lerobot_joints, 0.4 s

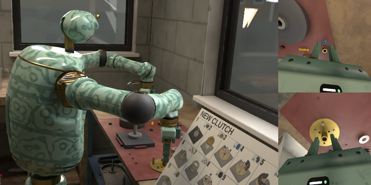R joints 112 69 -109 124 -121 97 -136, 414 -309 48, 0 0 -100, 33 94 0, 38. L joints 103 47 -98 101 121 -101 56, 517 238 54, 1 1 -100, 50 87 1, 28. Torso joints 259. Base. Camera -57 -1375 571, 31 92 -24, 95 -30 5
{"right_j1.pos": 112.1, "right_j2.pos": 68.9, "right_j3.pos": -109.1, "right_j4.pos": 124.0, "right_j5.pos": -121.0, "right_j6.pos": 96.8, "right_j7.pos": -135.6, "right_grip.pos": 34, "left_j1.pos": 103.4, "left_j2.pos": 47.0, "left_j3.pos": -97.7, "left_j4.pos": 101.0, "left_j5.pos": 121.2, "left_j6.pos": -101.1, "left_j7.pos": 55.5, "left_grip.pos": 25, "t1.pos": 259.3, "forward.pos": 0.0, "left.pos": 0.0, "turn_left.pos": 0.0}

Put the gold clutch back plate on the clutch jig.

{"right_j1.pos": 110.7, "right_j2.pos": 68.9, "right_j3.pos": -109.4, "right_j4.pos": 124.0, "right_j5.pos": -121.7, "right_j6.pos": 95.2, "right_j7.pos": -134.8, "right_grip.pos": 34, "left_j1.pos": 103.4, "left_j2.pos": 47.0, "left_j3.pos": -97.7, "left_j4.pos": 101.0, "left_j5.pos": 121.2, "left_j6.pos": -101.1, "left_j7.pos": 55.5, "left_grip.pos": 25, "t1.pos": 259.4, "forward.pos": 0.2, "left.pos": 0.2, "turn_left.pos": 0.0}
